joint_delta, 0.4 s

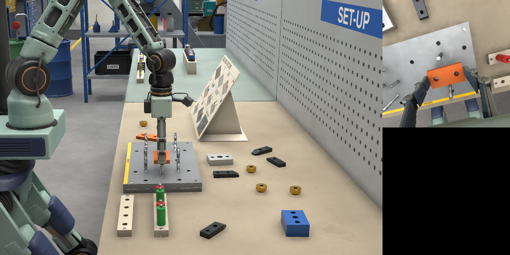R joints -32 29 -44 123 32 40 -35, 421 -38 92, 0 1 -100, 1 -100 -1, 87. Torso joints 346. Base. Camera 417 -1542 630, 6 95 -29, 100 -6 1

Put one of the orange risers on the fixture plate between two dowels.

R502505505499505496499489
